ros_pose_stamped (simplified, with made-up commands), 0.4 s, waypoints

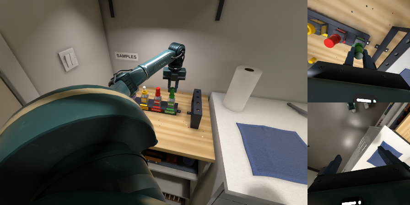R 401 -111 1240, 0 0 -100, 0 100 0, 110. L 472 562 1025, -1 0 -100, 82 -58 -1, 24. Base. Head 60 38. Camera 73 75 1419, 40 68 -61, 87 -50 0
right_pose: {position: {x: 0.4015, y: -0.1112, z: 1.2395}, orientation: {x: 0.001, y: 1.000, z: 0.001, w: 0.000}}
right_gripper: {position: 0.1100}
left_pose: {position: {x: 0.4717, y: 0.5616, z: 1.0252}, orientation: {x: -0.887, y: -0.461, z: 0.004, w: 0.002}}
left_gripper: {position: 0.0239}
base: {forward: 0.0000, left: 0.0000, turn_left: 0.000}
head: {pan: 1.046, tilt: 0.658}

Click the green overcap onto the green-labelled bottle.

right_pose: {position: {x: 0.4016, y: -0.1112, z: 1.2393}, orientation: {x: 0.001, y: 1.000, z: 0.001, w: 0.000}}
left_pose: {position: {x: 0.4723, y: 0.5623, z: 1.0132}, orientation: {x: -0.887, y: -0.461, z: 0.003, w: 0.002}}
left_gripper: {position: 0.0193}
base: {forward: -0.0001, left: 0.0000, turn_left: 0.000}
